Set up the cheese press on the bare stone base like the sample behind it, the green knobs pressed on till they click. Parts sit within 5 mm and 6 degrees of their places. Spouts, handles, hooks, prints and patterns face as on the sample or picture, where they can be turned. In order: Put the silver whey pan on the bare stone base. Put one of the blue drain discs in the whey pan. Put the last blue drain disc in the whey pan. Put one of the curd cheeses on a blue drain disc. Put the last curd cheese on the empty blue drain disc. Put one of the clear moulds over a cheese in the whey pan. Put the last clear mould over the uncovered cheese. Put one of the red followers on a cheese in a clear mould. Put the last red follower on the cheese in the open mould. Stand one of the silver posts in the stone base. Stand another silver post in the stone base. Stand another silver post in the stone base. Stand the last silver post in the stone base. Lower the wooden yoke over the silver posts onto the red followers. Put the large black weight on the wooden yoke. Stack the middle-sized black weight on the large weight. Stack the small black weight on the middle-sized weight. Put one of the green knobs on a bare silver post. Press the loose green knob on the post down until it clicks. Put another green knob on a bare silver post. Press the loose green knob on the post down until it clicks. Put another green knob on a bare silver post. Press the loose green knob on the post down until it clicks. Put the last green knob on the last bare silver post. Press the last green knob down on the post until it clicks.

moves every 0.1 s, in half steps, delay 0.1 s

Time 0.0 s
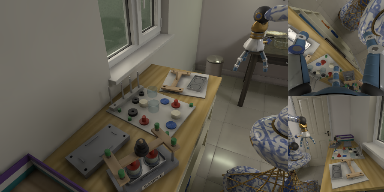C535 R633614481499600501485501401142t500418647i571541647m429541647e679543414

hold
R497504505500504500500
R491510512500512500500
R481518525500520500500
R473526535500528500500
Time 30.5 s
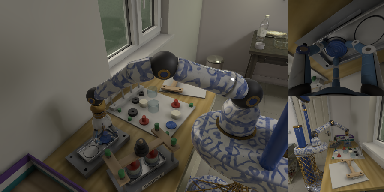C535 R446670410500600500401500513056t500466647i532518646m468519647e517569397

Ri502501500
hold
Ri502501500m499502500
hold
Ri502501500
hold
Ri502501500m500500501
Rm501500501
R500498500t500495500i499500500m498501500
R502482502t500493500i500501500m495502500
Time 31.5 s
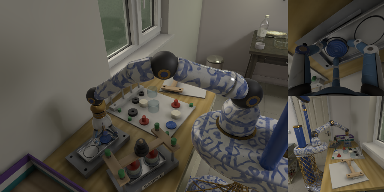C535 R446670410500600500401500513061t500465647i537521646m467519647e517569397

R505464505m496502499
R521460510500502500500t500497500
R538464514
R565472522500504500500e536438496
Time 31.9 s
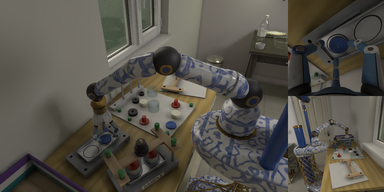C535 R448664411499600500401499514068t500458647i536521646m464521646e519564397

R589482531500506498500
R600488533500508498500
R600494535500508498500
R601498537502508498500
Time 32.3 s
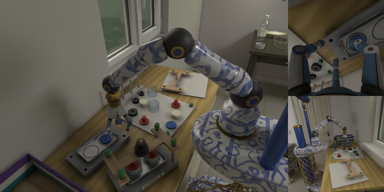C535 R466660417499600500402499518068t500458647i536521646m464521646e529549397

R603500536502508498500
R603502536500508498500
R600504535500506498500
R600506535500506498500
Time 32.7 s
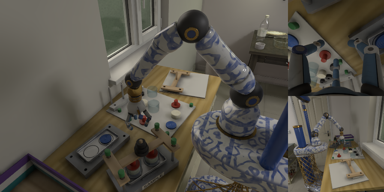C535 R488660425499600500403499524068t500458647i536521646m464521646e539538401

R600508535500508498500
R600512535500508498500
R598518535500506498500
R591526533502506498500
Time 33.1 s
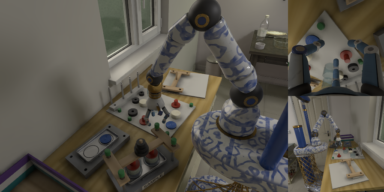C535 R511662433499600500404499529068t500458647i536521646m464521646e548532407

R582534527502506498500
R555538518500504498500
R529536512
R512522506
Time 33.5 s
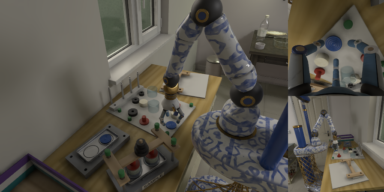C535 R528669438500600500406500533068t500458647i536521646m464521646e551532416

hold
hold
hold
hold
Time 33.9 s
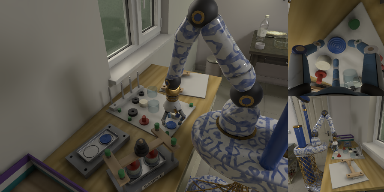C535 R530672439500600500406500533068t500458647i536521646m464521646e549533419

hold
R500510498500502502500
R497522497
R498524498
R498518500
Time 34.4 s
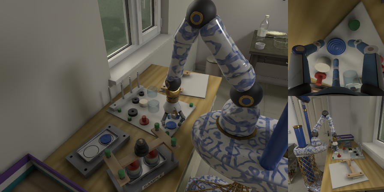C535 R529674439499600500406499534068t500458647i536521646m464521646e548535420

R500510500
hold
Ri500500501m500500501
hold
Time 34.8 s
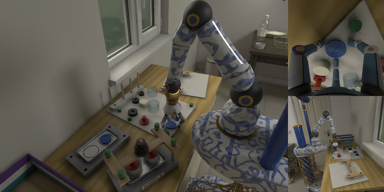C535 R529677439499600500406499534068t500458647i536521646m464521646e546536422

Rt500503500i498499501m502499501
Rt500505500i496497500m504498500
Rt500505500
Rt500505500i495497500m504498500
Rt500506500m504498500
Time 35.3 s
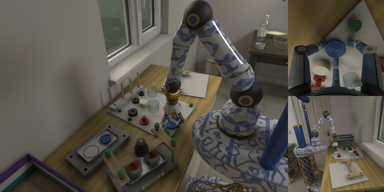C535 R529677439499600500406499534062t500462647i535520647m466520646e546536422

Ri496498500m504498500
Rt500506500i496498500m504498500
Rt500503500i496498500m501499500
Rt500501500i499499500m499500500
Rt500504499i496498499m503497499
Rm504497499
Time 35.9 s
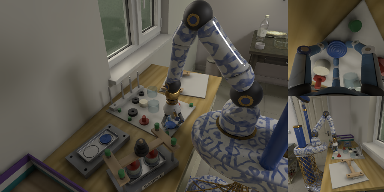C535 R529677439499600500406499534055t500468647i531518646m468519646e546536422

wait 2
R494486499
R481468498500504500500
R455460494500512500500
R426464490500516500500
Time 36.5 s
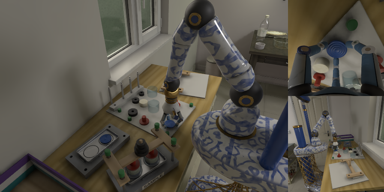C535 R527673439499600500406499535054t500468647i531518646m468519646e547535419

R406472484502520500500e472510441
R399478480502522500500e464518442
R398480474500522500500e463524453
R397484472500524500500
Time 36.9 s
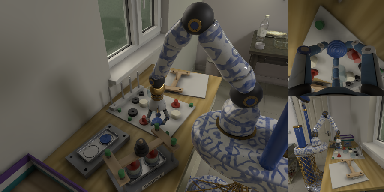C535 R508667435500600500413500548054t500468647i531518646m468519646e542536406

R398488468500524502500
R399492461500522502500
R400492459500522502500
R402492455500524502500
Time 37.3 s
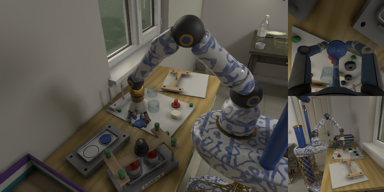C535 R485664428500600500423500563054t500468647i531518646m468519646e534543398

R405494452500524502500
R406494448500522502500
R409496443500522502500
R411496440500524502500
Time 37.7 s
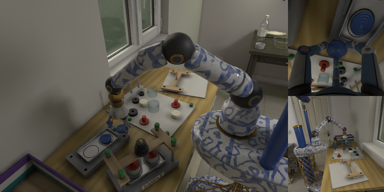C535 R464662417501600500435500576054t500468647i531518646m468519646e525554390

R412498438498524502500
R416502435498522502500
R419506432498522502500
R428510434500522502500
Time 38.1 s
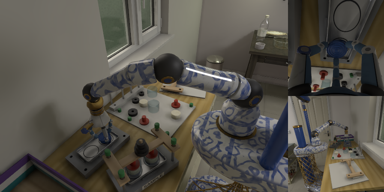C535 R444661403501600500450500587054t500468647i531518646m468519646e518569386

R448516450500516502500
R467518471498510502500
R483512487
hold
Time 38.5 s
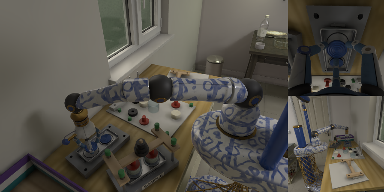C535 R433664392501600501461500592054t500468647i531518646m468519646e512587387

hold
hold
R500506502
R501512504
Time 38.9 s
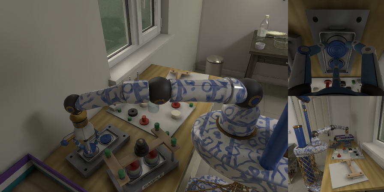C535 R432665391500600500462500592054t500468647i531518646m468519646e512588388

R500514502
R500514502
R500514500
R500512500
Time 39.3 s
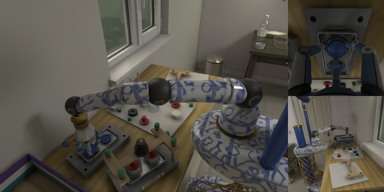C535 R432668392500600500461500592054t500468647i531518646m468519646e511590388

R500508500
Ri497497500m505498500
hold
hold
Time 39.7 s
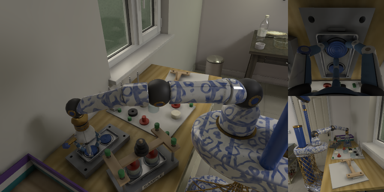C535 R432670391500600500461500592054t500468647i531518646m468519646e511591388

Rt500498500i501501500m498500500
hold
Ri500502500m498499500
Rt500499500i500502500m499500500
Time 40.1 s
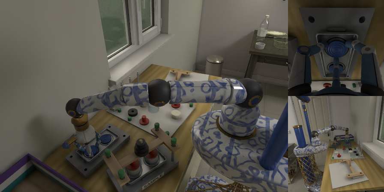C535 R432670391500600500461500592056t500466647i532518647m467520647e511591388

Ri501501500m499501500
hold
Ri502499500
Rt500501500i501499500m499501500
Rm499501500
hold
